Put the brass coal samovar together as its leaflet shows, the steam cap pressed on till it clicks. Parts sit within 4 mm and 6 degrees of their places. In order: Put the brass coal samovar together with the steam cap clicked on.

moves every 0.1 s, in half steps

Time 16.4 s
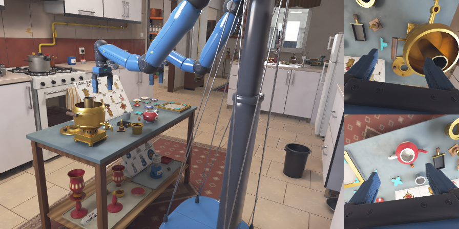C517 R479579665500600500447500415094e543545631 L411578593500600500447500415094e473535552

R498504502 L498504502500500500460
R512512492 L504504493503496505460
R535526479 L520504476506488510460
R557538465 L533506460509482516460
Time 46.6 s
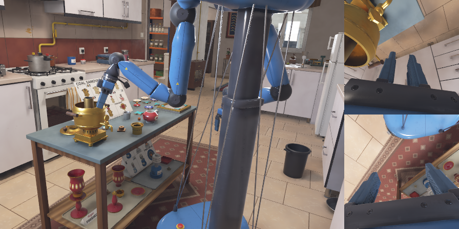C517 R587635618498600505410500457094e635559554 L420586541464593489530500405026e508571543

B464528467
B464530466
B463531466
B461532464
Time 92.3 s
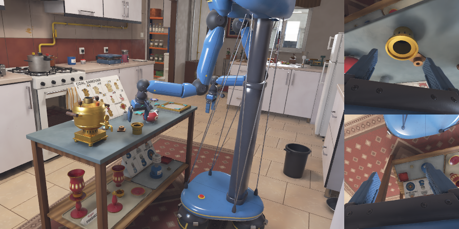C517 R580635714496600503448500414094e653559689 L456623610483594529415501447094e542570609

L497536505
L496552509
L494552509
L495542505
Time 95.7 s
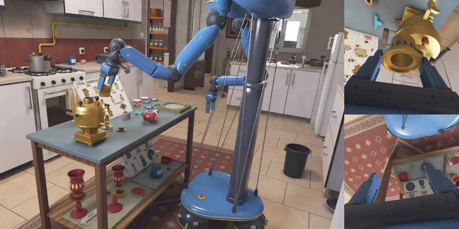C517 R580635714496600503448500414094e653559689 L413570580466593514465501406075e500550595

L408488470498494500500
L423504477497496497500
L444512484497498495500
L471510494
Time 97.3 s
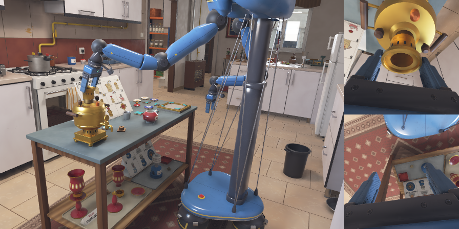C517 R580635714496600503448500414094e653559689 L396574575468594511468501405075e487536592

L494512499
L496512499
L496514501
L496514501
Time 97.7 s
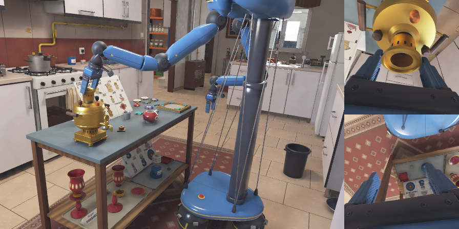C517 R580635714496600503448500414094e653559689 L396576575467594511468500405075e487537592

L496514501
L496514501
L496514499
L496512499
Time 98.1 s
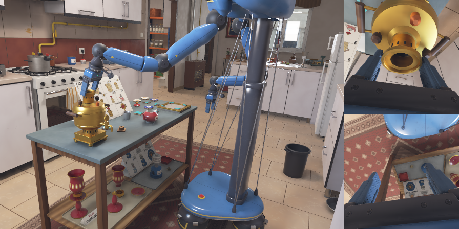C517 R580635714496600503448500414094e653559689 L396579575467594511468500405075e488537592

hold
hold
L494506501500500498517
hold
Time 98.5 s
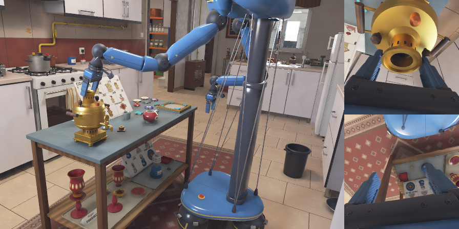C517 R580635714496600503448500414094e653559689 L396579575468594511468501405078e488537592

L494506501500500500500
hold
L496498499
L498484500
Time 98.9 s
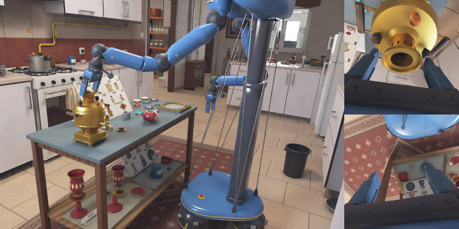C517 R580635714496600503448500414094e653559689 L396579575467594511468500405092e488537592

L500472498
L502460498498506498500
L504452499499510496500
L506450501497514493500
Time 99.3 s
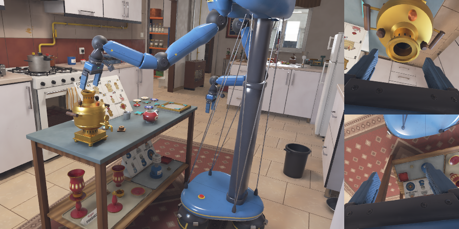C517 R580635714496600503448500414094e653559689 L398568575470594512463500407092e487536591

L506458501497516493500
L502478502
hold
hold
hold
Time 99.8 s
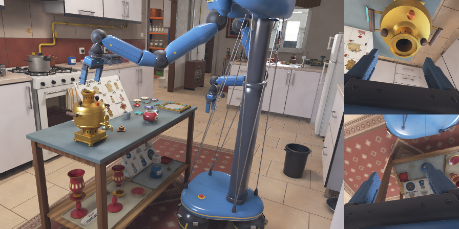C517 R580635714496600503448500414094e653559689 L399563575472595513458500409092e485533591

hold
L494504499
L492504500
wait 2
L496504499
hold
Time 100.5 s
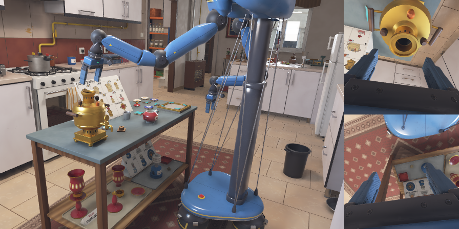C517 R580635714496600503448500414094e653559689 L399563575472595513458500409092e484533591

B501498497
B503491486
B506480470
B509469454
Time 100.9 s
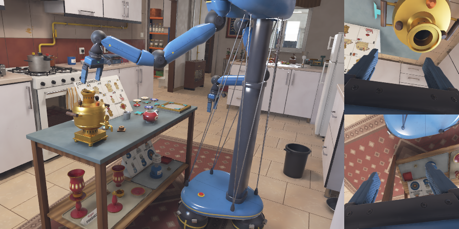C517 R586635720496600504443501418094e656559691 L396564592474595516452501412092e483533600

B512462443
B513458438
B512459438
B510463444
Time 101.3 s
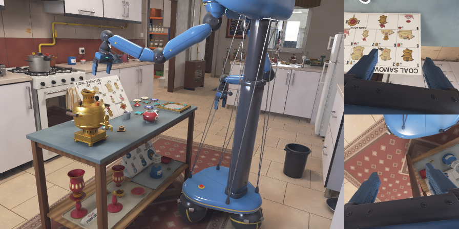C517 R606636742496600503429500430094e669559698 L395563653477595519436500423092e482533641

B508472457
B505482472
hold
hold
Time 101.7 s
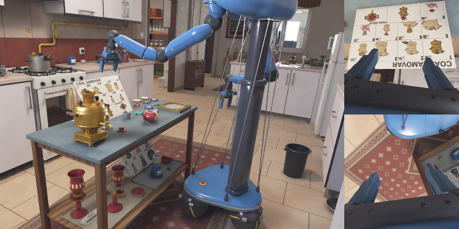C517 R614635747496600504424500435094e675559700 L398563673478595520431500427092e484533660

hold
hold
hold
hold
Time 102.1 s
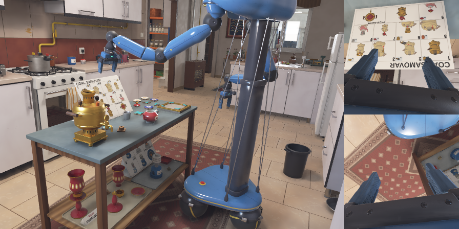C517 R613635747497600504424500435094e675559700 L397563672478595521431500427092e484533660

hold
hold
hold
hold
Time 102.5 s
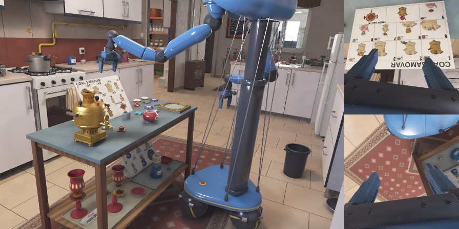C517 R614635747497600504424500435094e675559700 L398563672478595521431500427092e484533660

L521526509497510497460
R499502504 L548546517493522494460
L566560518492528492460
L574566518490532492460
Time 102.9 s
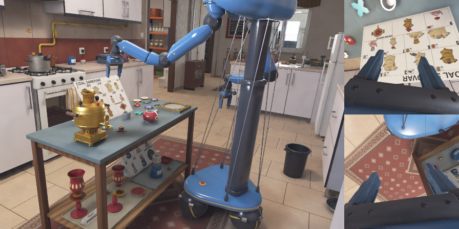C517 R614635747497600504424500435094e675559700 L409573675486597519420500440064e490540661

R500504502 L576572517490534492467
L574570516488534491500
L574568516487534493500
L574566516487534493500
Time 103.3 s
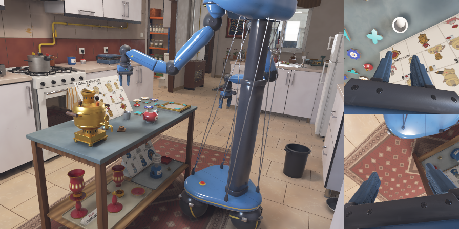C517 R614635747497600504424500435094e675559700 L427588678495599512407500463038e502552664

L575562514487532495500
L575554512487532495500
L574550510486534497500
L574548510486534497500
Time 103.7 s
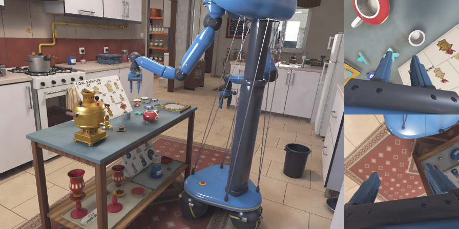C517 R614635747497600504424500435094e675559700 L442598680499600504401499485038e516560665

L573546512486534497500
L573544512486534499500
L572542510484532500500
L572542510485532501500
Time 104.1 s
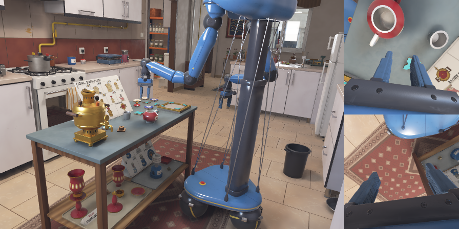C517 R614635747497600504424500435094e675559700 L461608682498600491401500514038e532567665

L570542509485534501500
L568542507485534503500
L566542508487532505500
L560542507487532505500
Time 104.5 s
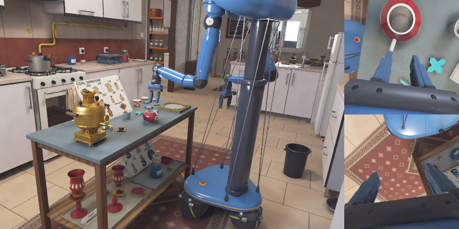C517 R614635747497600504424500435094e675559700 L477616684492598482408500540038e548570662

L546540504489528504500
L530536503491522502500
L514522503495512503500
L502510500
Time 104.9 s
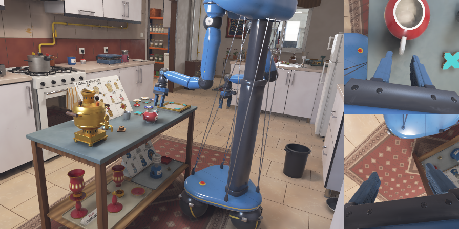C517 R614635747497600504424500435094e675559700 L483622684486596478414500552038e556571658

hold
L498504502500500498500
hold
L498508502
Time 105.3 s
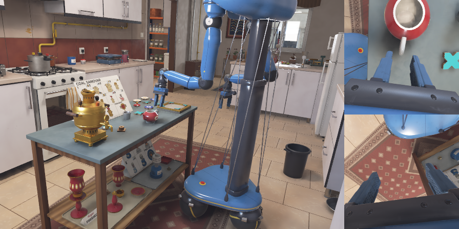C517 R614635747497600504424500435094e675559700 L483622683487597478414500552038e556571658

L497530497
L492554492
L488568487
L489570485
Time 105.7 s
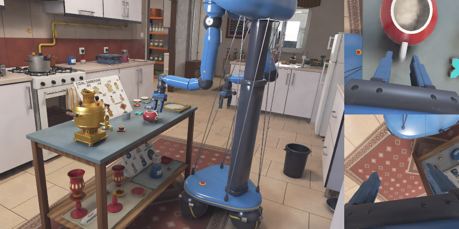C517 R614635747497600504424500435094e675559700 L481633681487597478414500552038e556571658

L488560487
L492546490
L495526495
hold
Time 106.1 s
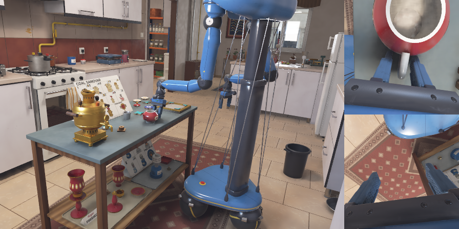C517 R614635747497600504424500435094e675559700 L480641679487597478414500552038e555571658

hold
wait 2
L500506502
L502506502
hold
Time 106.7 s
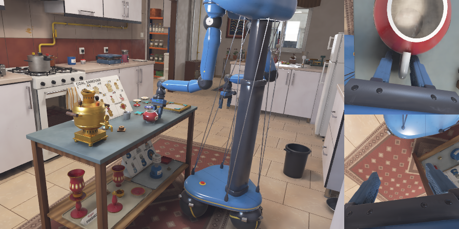C517 R614635747497600504424500435094e675559700 L481641679487597478414500552038e555571658

hold
hold
L498504502500500500469
hold
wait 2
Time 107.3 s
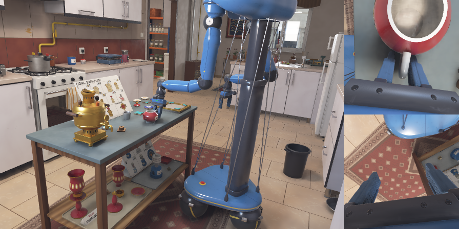C517 R614635747497600504424500435094e675559700 L481641679487597478414500552022e556571658

hold
hold
L496492501
L493472496498500500500
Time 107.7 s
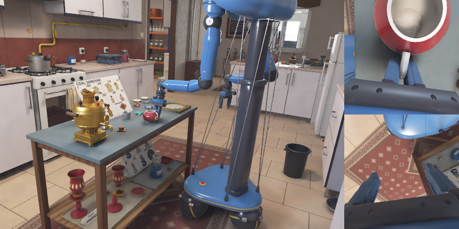C517 R614635747497600504424500435094e675559700 L480640679487597478414500552015e556571658

L480452481
L461442461498502502500
L448438446
L444438439
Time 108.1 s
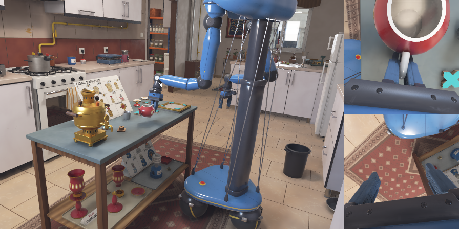C517 R614635747497600504424500435094e675559700 L473627671486597478415500553015e554571658

L442438436
L442438436496500501500
L440438438
L440438438
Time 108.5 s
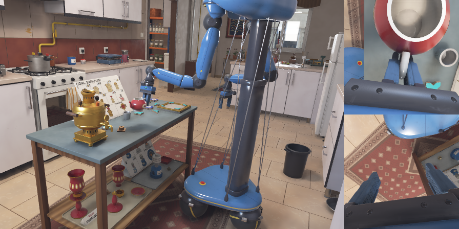C517 R614635747497600504424500435094e675559700 L460613656486596477415500553015e544570659

L442438436
L442436436498498502500
L444434439
L445434441496500501500
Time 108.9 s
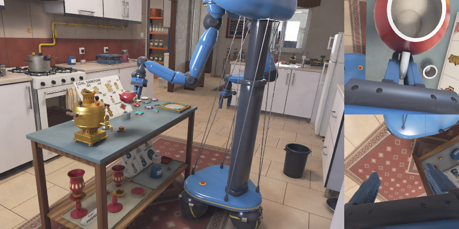C517 R614635747497600504424500435094e675559700 L450600644486596477415500552015e530567657

L445432441
L445430441495500503500
L446430439
L444432437495500503500
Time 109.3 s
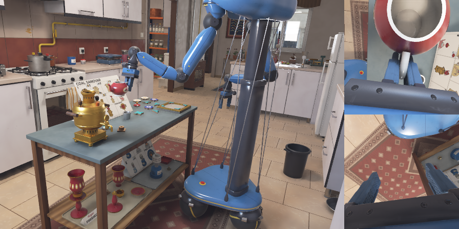C517 R614635747497600504424500435094e675559700 L436583628486596475415501552015e515560653

L443438434
L439446431495498503500
L436454427
L435462424498496502500
